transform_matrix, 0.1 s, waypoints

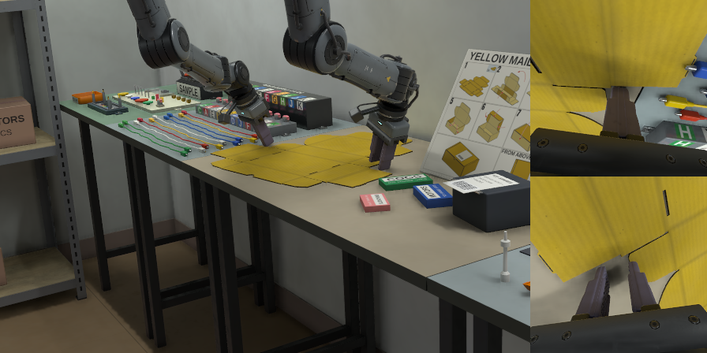R 512 -69 840, 11 34 -93, 29 89 36, 27. L 552 333 837, 40 -13 -91, 30 95 0, 0. Base. Camera -968 -1136 1327, 69 67 -27, 68 -73 -7
right matrix: -0.951 0.288 0.108 0.512 0.308 0.887 0.344 -0.069 0.003 0.360 -0.933 0.840; gripper: 0.027
left matrix: -0.867 0.298 0.399 0.552 0.269 0.955 -0.128 0.333 -0.419 -0.004 -0.908 0.837; gripper: 0.000
base: 0.000 0.000 0.000

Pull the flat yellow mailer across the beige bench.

right matrix: -0.954 0.280 0.111 0.511 0.301 0.884 0.357 -0.065 0.001 0.374 -0.927 0.833; gripper: 0.024
left matrix: -0.866 0.297 0.402 0.553 0.269 0.955 -0.127 0.334 -0.422 -0.002 -0.907 0.835
base: 0.000 0.000 0.001
